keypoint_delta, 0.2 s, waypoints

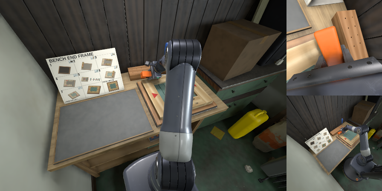R 42 583 708, -43 80 42, -16 -52 84, 42. Base. Head -20 49. Camera 679, 0 75 66, 100 0 0

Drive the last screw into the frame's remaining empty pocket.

R509502502498494511501504494 B500500500 E501499
